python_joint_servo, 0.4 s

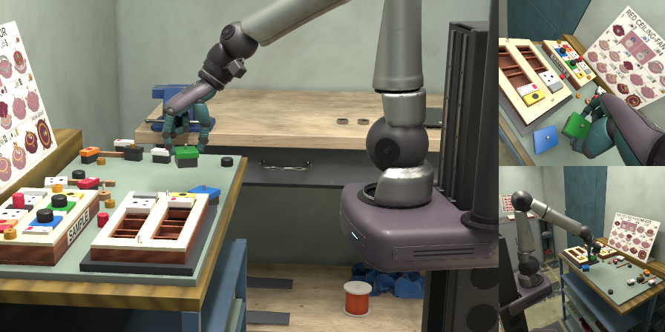R joints 37 3 7 117 38 36 -64, 449 -132 125, 0 0 -100, 99 13 0, 24, tips 15 20 124, 15 73 125, 7 45 63, -10 42 56, -22 42 51. Torso joints 623. Base. Camera 509 1387 547, -12 -95 -29, -99 12 0
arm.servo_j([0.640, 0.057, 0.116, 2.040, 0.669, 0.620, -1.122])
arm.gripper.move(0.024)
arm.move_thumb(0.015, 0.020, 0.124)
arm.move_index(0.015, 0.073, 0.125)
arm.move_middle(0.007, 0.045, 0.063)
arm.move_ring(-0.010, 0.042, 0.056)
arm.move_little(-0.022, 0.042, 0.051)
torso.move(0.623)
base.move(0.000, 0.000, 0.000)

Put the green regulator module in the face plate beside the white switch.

arm.servo_j([0.444, -0.033, 0.317, 2.129, 0.126, 0.401, -0.154])
arm.gripper.move(0.009)
arm.move_thumb(0.016, 0.037, 0.121)
arm.move_index(0.017, 0.057, 0.121)
